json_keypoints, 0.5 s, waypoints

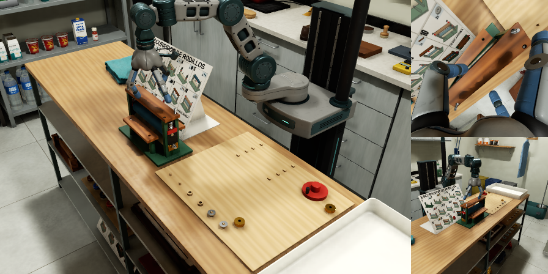R 632 -142 218, 0 0 -100, 100 1 0, 73, tips 0 -46 158, 124 0 138, 0 46 157, -124 0 138. Base. Camera 1209 986 875, -48 -67 -56, -81 59 0
{"arm": {"points": [632.4, -142.8, 338.2, 585.8, -143.0, 218.3, 678.4, -142.0, 218.0], "thumb": [0.0, -46.0, 157.5], "index": [124.3, 0.0, 137.6], "middle": [0.0, 45.6, 157.3], "ring": [-124.2, 0.0, 137.6]}, "base": [0.0, 0.0, 0.000]}

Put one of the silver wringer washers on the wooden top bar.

{"arm": {"points": [625.2, -77.7, 359.6, 606.1, -81.4, 236.1, 675.9, -76.8, 245.3], "thumb": [0.0, -37.1, 157.6], "index": [124.2, 0.0, 137.6], "middle": [0.0, 35.1, 157.4], "ring": [-124.1, 0.0, 137.7]}}
